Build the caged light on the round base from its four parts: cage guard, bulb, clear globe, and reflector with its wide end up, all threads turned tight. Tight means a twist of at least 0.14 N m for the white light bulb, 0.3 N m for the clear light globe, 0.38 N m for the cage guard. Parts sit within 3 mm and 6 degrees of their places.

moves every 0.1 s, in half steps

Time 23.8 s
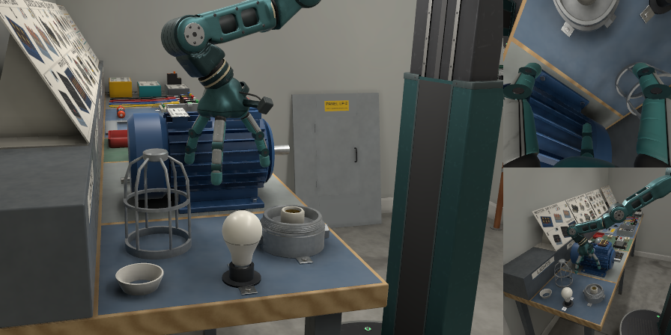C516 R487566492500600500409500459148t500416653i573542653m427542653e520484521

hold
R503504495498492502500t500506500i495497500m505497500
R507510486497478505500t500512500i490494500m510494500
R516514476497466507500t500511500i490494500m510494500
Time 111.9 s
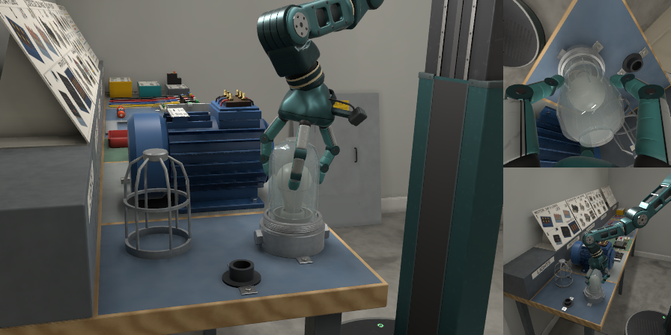C516 R518564470484599495407483466079t500452652i542524652m459523652e549484516

R499500496498612500500
R497500495496612501500i486490497
R497500495498612502500i486490497
R497500496498612502500i486490497
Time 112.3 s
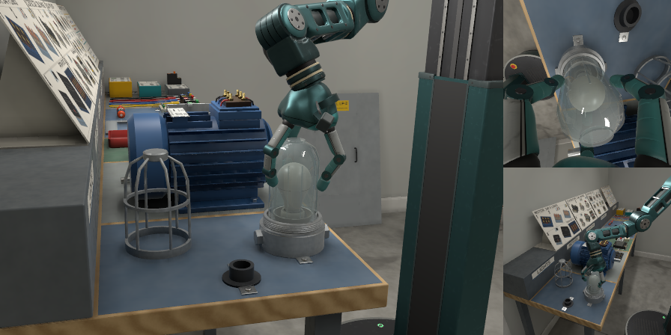C516 R518564470485599508411483542079t500452652i542524652m459523652e551490522

R495500497498612502500i486490497
R495500497498612502500i486490497
R495500497498610502500i486490497m513492497
R495500497498600502500i486490497m513492497
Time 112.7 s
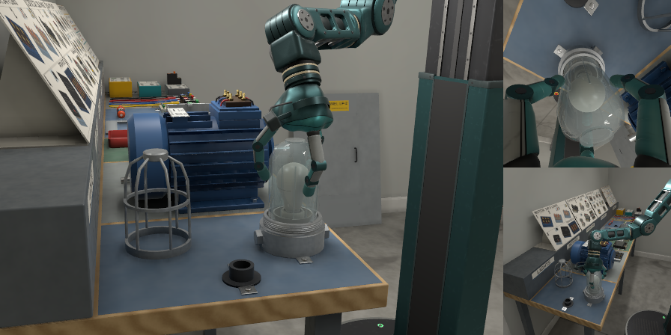C516 R518564470495599516467484593079t500452652i542524652m459524652e556496528

R496500499498588502500i486490497m513491497
R496500499500578502500i486490497m513491497
R496500499500568502500i486489497m513491497
R496500499500558502500i487490497m514491497
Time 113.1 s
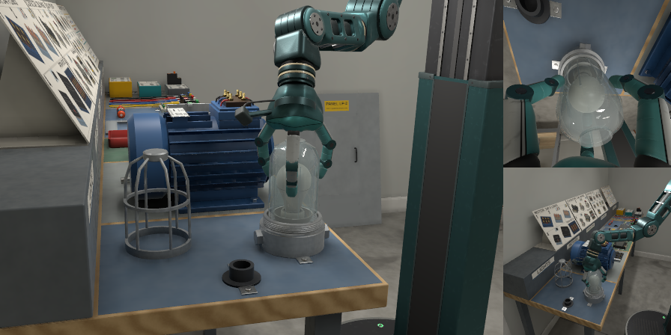C516 R518564470503599515516484597079t500453652i540523652m457525652e559498530

R500500498500552502500i489491498m515490497
R500500502502544502500i488491498m516489497
R502502502502536500500t500509499i487491498m516489497
R500502502500522500500i486490498m517489497
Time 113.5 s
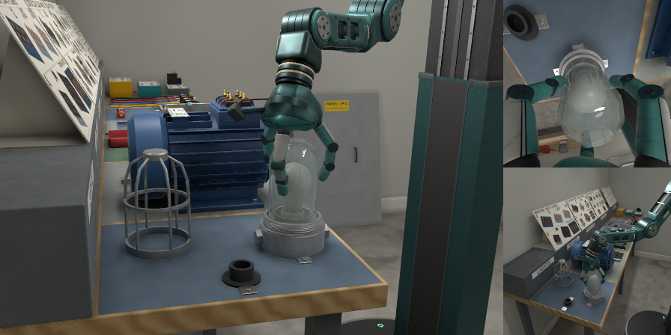C516 R517564470506599515540484590079t500453652i541524652m457525652e560499530

Ri487491498m517489497
R500502500502506500500i487491498m516489497
Rt500511498i487491497m515490497
Ri487491497m515490497
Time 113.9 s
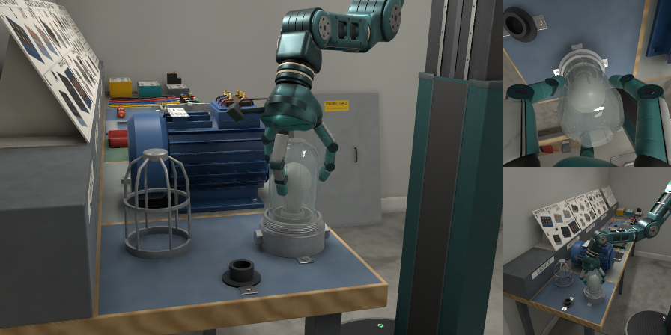C516 R518564470506599515541484590079t500453652i541524652m457525652e560499530

Rt500508499i490493498m512492498
R500500500500504500500t500503500i497498500m504497500
R500500500500502500500t500499500i501500500m499500500
R500498500t500499500i501501500m499501500
R500494500502500500500t500498500i501501500m499501500
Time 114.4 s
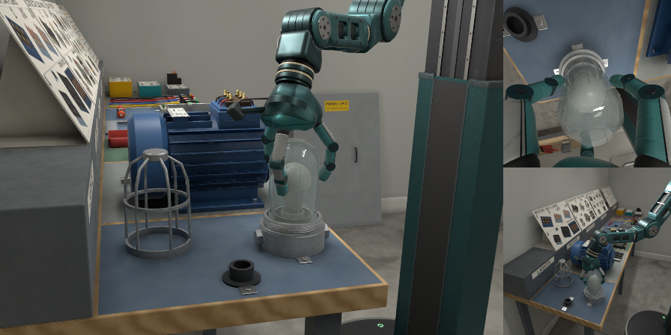C516 R518564470506599514541484590083t500451652i542524652m456525653e560499530

R502478500500498502500t500498500i502501500m498501500
R502458500496496503500t500494500i505503500m495503500
R505436503495494503500t500489500i511506500m491505500
R503422504493494504500t500485500i514508500m487507500
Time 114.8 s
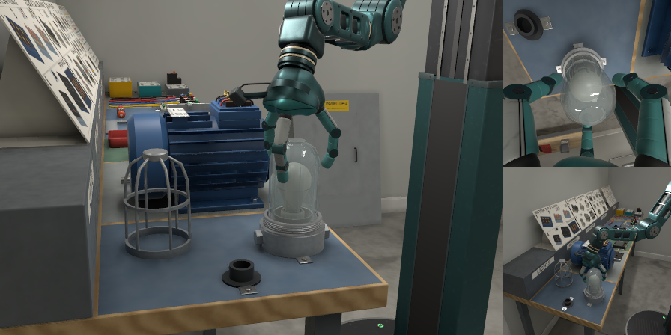C516 R518556470504599512539487591094t500445652i547527653m451528653e562500532

R497422505492492502500t500484500i515509500m486508500
R485430507492490502500t500488500m491505500
R466442513492490502500i505503500
R447458519495490503500
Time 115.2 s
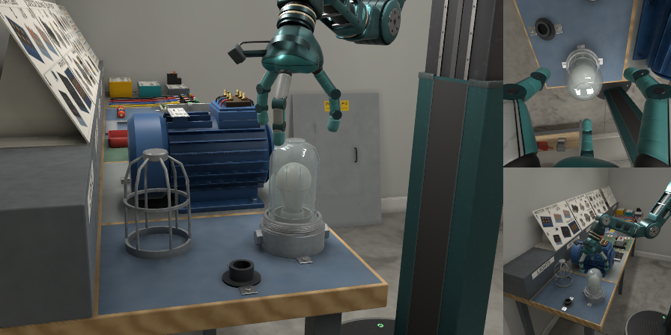C516 R515542471502600506533494594125t500429653i561535653m439535653e560501533

R428478527494490501500
R414492531494490501500
R409506534494490501500
R414512531494492501500
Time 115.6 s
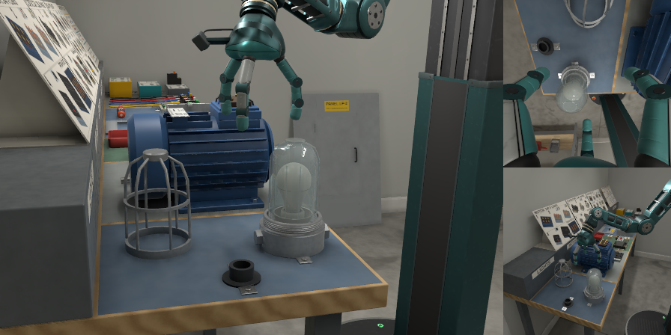C516 R499539477500600502527498596126t500428653i562536653m439535653e551497535

R436514525496494501500t500501500
R456510517498494502500
R479506508498496502500
R492502502
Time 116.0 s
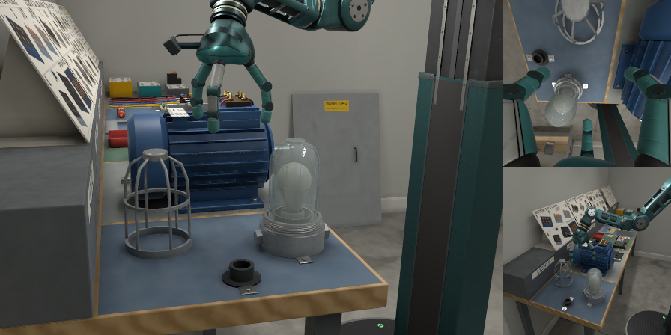C516 R488541481500600500522500597125t500429653i562536653m439535653e545494536

hold
hold
B501500500
B509500500
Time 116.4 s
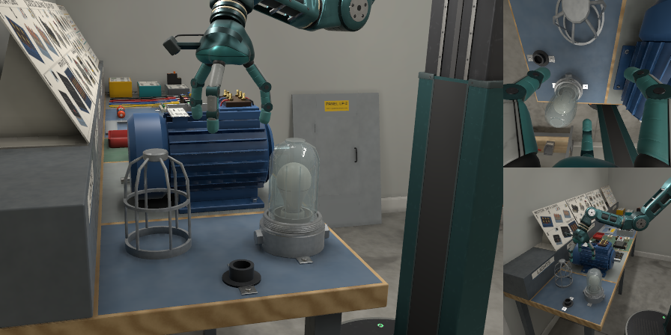C516 R488541481499600500523500597125t500429653i562536653m439535653e545495536

B524500500
B540500500
B551500500
B555500500
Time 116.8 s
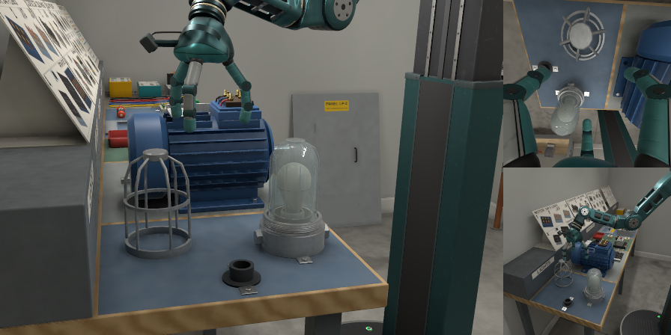C516 R476541475499600500523501597125t500429653i562536653m439535653e532495530

B552500500
B541500500
B525500500
hold
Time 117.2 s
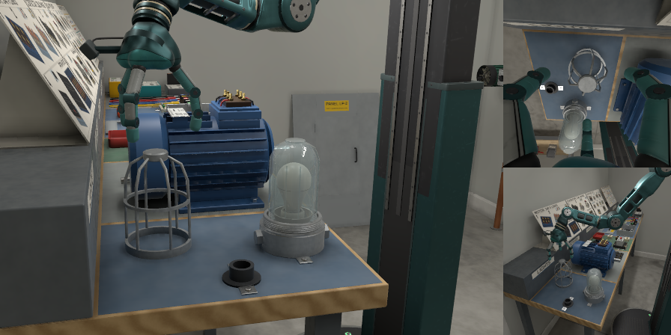C516 R458542467500600500523500597125t500429653i562536653m439535653e517494523

hold
hold
hold
hold
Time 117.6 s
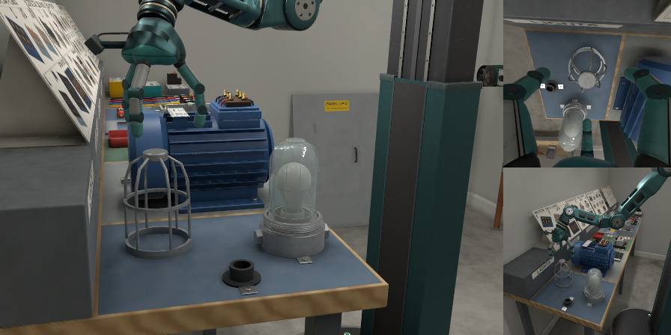C516 R460541468499600500523500597125t500429653i562536653m439535653e517495523

hold
hold
hold
hold
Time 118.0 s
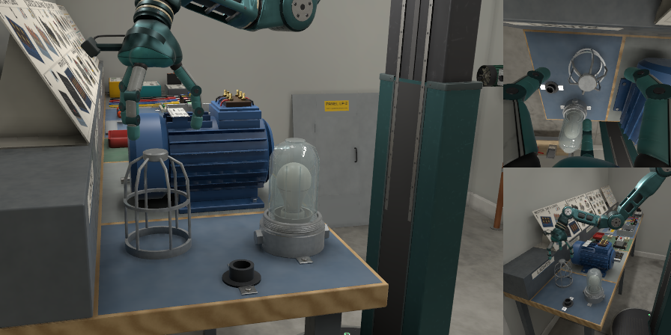C516 R459542467499600500523500597125t500429653i562536653m439535653e517495523

hold
R500520500
R502542500
R504562499
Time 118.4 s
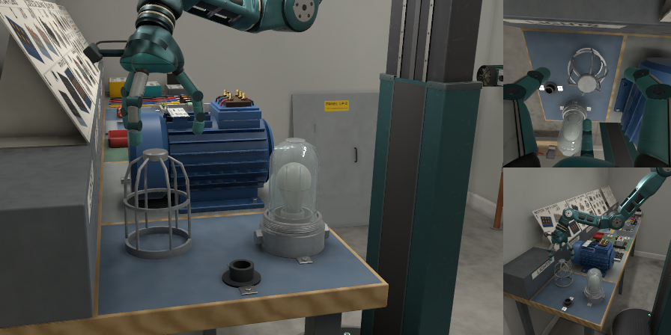C516 R460545468500600500523500597125t500429653i562536653m439535653e517495524

R504568499
R504576499
R504578499
R500576500
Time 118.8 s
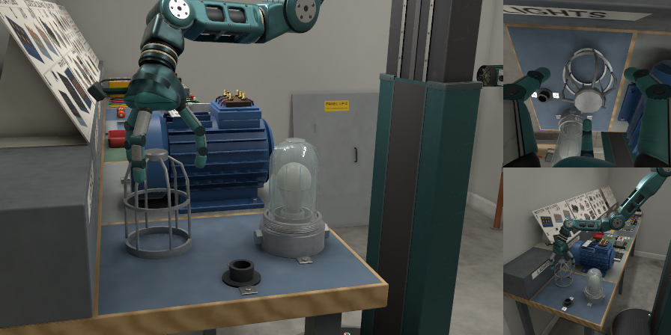C516 R461561467500600500523500597125t500429653i562536653m439535653e517495523

R498570500
R498558500
R500542500
R498524500
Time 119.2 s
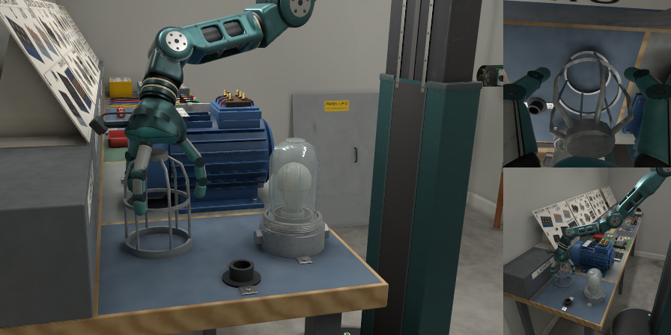C516 R460573467500600500523500597125t500429653i562536653m439535653e515492521

hold
R498502500
hold
hold
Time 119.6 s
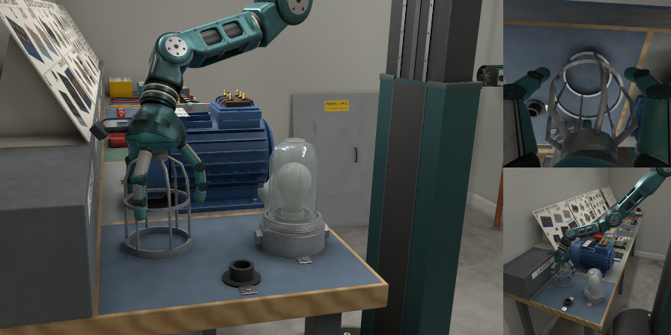C516 R460574467499600500523500597125t500429653i562536653m439535653e514492521

hold
R500500500500498500500t500505500i496498500m504498500
Rt500511500i491495500m509495500
R500500500500498500500t500511500i490494500m509495500
Rt500508500i490494500m509495500
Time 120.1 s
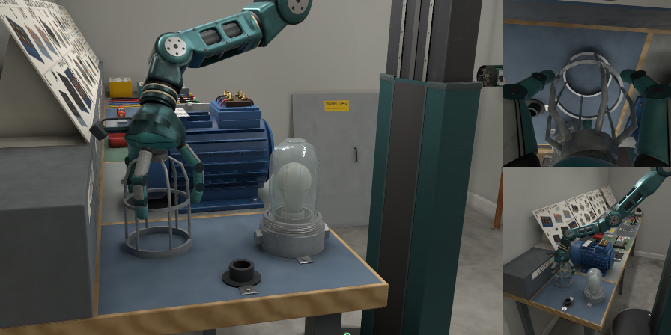C516 R460574467499600500522500598109t500438653i555532653m446531653e514491521

Rt500499500i501501500m503498500
R500500500500498500500t500498500i494497500m505497500
Rt500504501i487492500m512493500
R500496500500498500500t500510500i480488499m518489499
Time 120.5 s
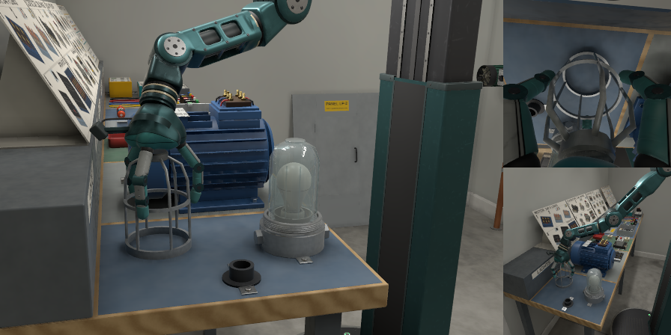C516 R460574467499600500520500598107t500438653i554531652m448530653e513491521

R502488500500492500500
R505474497500482500500t500510500
R517454493500474500500
R530436488500470500500
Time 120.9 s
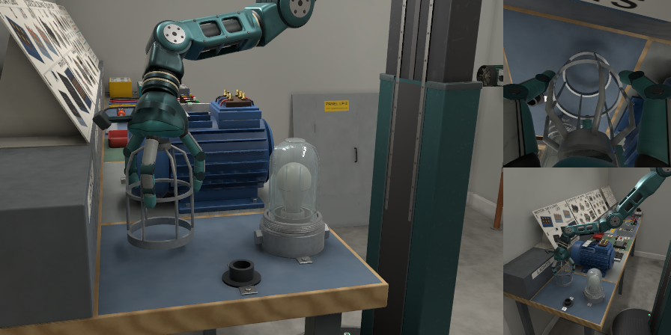C516 R462568466499600500507500600106t500438653i553531652m448530653e515493522

R544420485500464500500
R551408482500462500500
R557402478502460500500
R561400478502460498500
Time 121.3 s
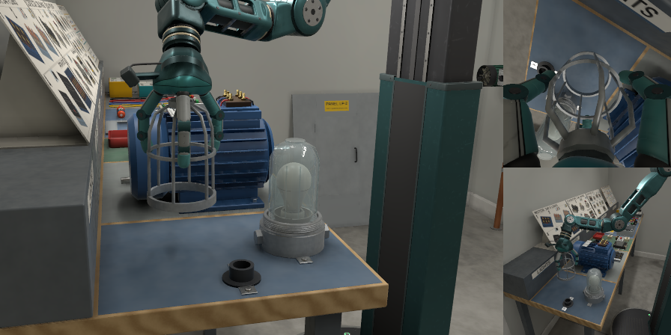C516 R473549463498600500480500598106t500438653i553531652m448530653e521497523

R560400476502458498500
R558402476502458498500
R555408477502462498500
R549420482502466498500
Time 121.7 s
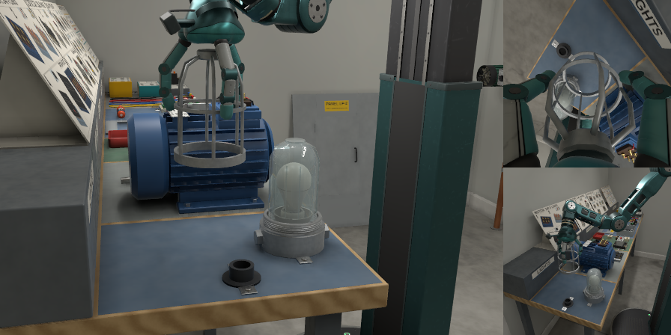C516 R485530458499600500454500589106t500438653i553531652m448530653e522495518

R538438486500472498500
R526458489500478498500
R513478493500486500500
hold
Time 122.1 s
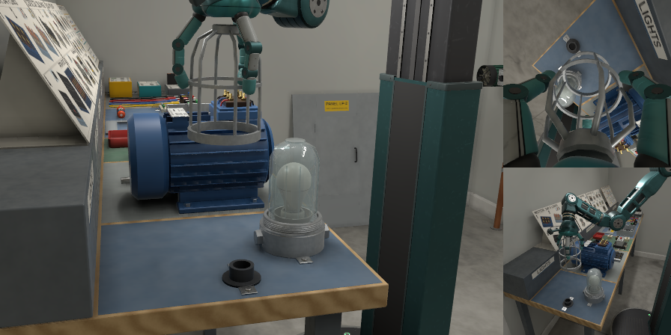C516 R489523457499600500442500581106t500438653i553531652m448530653e521493515

hold
hold
B496500500
B484500500
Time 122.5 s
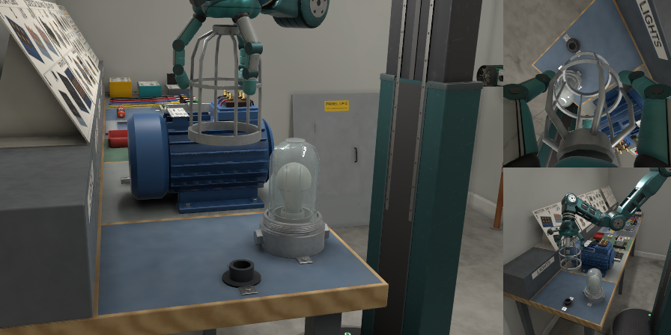C516 R490523457499600500442500581106t500438653i553531652m448530653e522493515

B468500500
R509494504500500500500 B454500500
B446500500
B445500500
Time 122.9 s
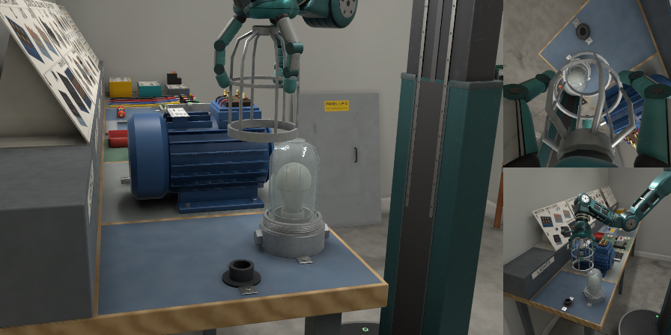C516 R508523465499600500442500581106t500438653i553531652m448530653e536493521

B452500500
B465500500
B482500500
hold
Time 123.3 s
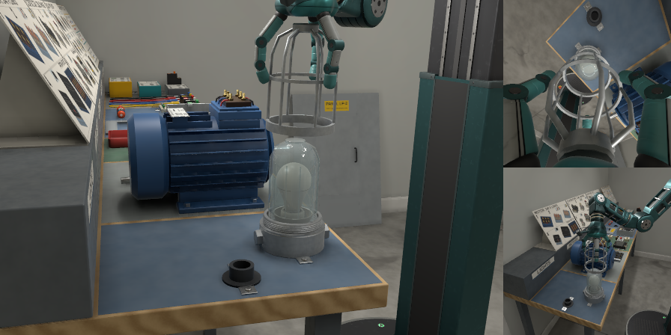C516 R520522471499600500442500581106t500438653i553531652m448530653e550493528

hold
hold
hold
hold
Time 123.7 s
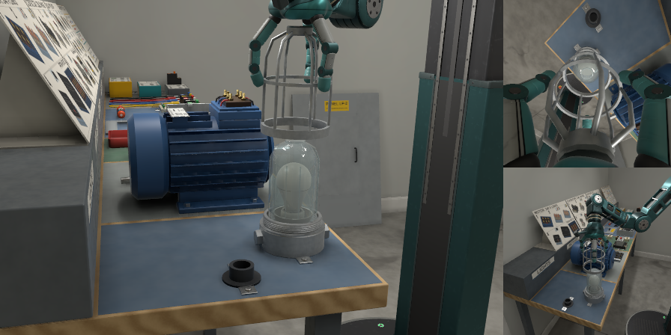C516 R518523470499600500442500581106t500438653i553531652m448530653e550493528

hold
hold
hold
R496516499500490500500
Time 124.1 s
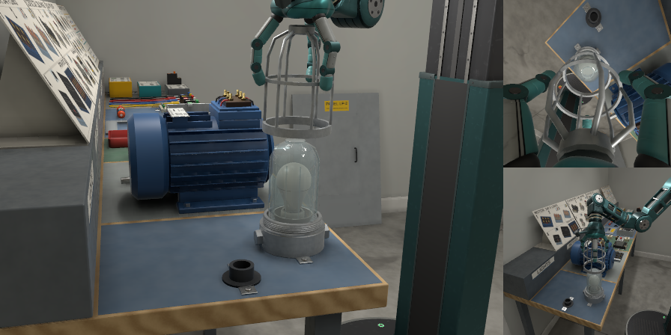C516 R518523470499600500441500581106t500438653i553531652m448530653e550493528

R498534500500480500500
R500560502500470500500
R502580502500466500500
R500600502500462500500
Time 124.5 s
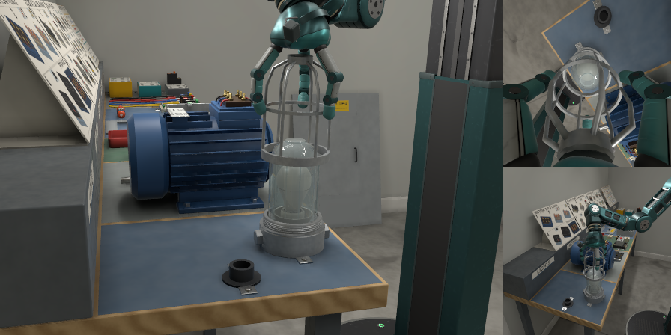C516 R518537470499600500425500567106t500438653i553531652m448530653e550493528

R498608498500460500500
R498604498500460500500
R498588498500462500500
R500562500498468502500
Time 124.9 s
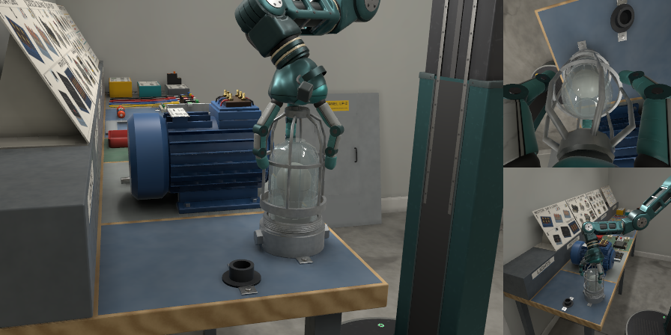C516 R518557470500600500410500544106t500438653i553531652m448530653e548490525

R500540500498474502500
R500524500
R500516500500494500500
R500510500
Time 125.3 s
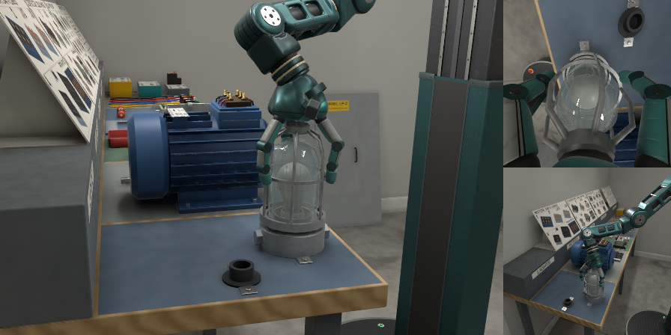C516 R518562470499600500406499535106t500438653i553531652m448530653e546486522

R500506500500504500500
R500504500500518500500
R500504500500536500500
R500502498500560500500
